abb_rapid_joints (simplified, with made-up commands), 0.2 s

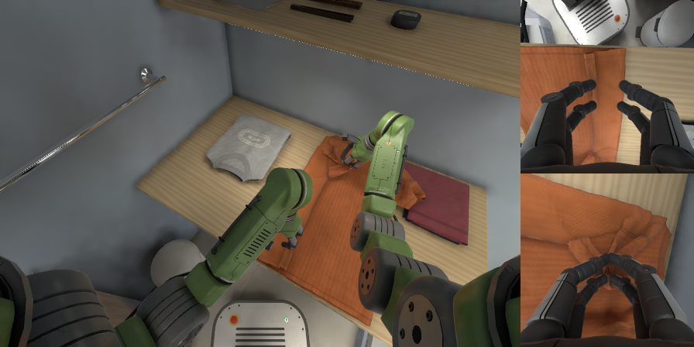R joints 20 30 8 74 153 121 143, 642 -339 88, 31 14 -94, 90 -37 24, 0, tips 18 -2 146, 18 7 148, -18 10 148, -18 -6 148. L joints -46 -34 87 62 115 154 40, 330 -57 131, 0 0 -100, 51 86 0, 32, tips 18 24 147, 18 -24 146, -18 -24 146, -18 24 146. Torso joints 691. Base. Head 0 54. Camera 106 -1 748, 58 0 -81, 0 -100 0
T_ROB_R: MoveAbsJ [20.1,30.4,7.7,74.4,152.8,120.6,142.9], v10, fine, tool0;
T_ROB_R: g_MoveTo 0.0;
T_ROB_R: Set_thumb [18.5,-1.6,146.2];
T_ROB_R: Set_index [18.4,7.0,147.5];
T_ROB_R: Set_middle [-18.4,9.6,148.3];
T_ROB_R: Set_ring [-18.4,-6.0,148.3];
T_ROB_L: MoveAbsJ [-45.5,-33.7,86.6,62.4,114.8,154.2,39.8], v10, fine, tool0;
T_ROB_L: g_MoveTo 32.1;
T_ROB_L: Set_thumb [18.3,24.0,146.8];
T_ROB_L: Set_index [18.4,-24.1,146.5];
T_ROB_L: Set_middle [-18.4,-24.1,146.4];
T_ROB_L: Set_ring [-18.4,23.9,146.5];
Set_torso [691.4];
Set_base [0.0,0.0,0.0];
Set_head [-0.1,54.4];

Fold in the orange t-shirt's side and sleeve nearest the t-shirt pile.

T_ROB_R: MoveAbsJ [21.8,29.9,7.7,74.4,153.3,120.5,141.2], v80, fine, tool0;
T_ROB_R: Set_thumb [18.5,31.7,120.9];
T_ROB_R: Set_index [18.4,-41.1,106.1];
T_ROB_R: Set_middle [-18.4,-41.2,105.0];
T_ROB_R: Set_ring [-18.4,43.8,104.1];
T_ROB_L: Set_thumb [18.3,23.9,146.8];
T_ROB_L: Set_index [18.4,-24.3,146.4];
T_ROB_L: Set_middle [-18.4,-23.9,146.4];
T_ROB_L: Set_ring [-18.4,24.1,146.1];
Set_base [0.1,0.0,0.0];
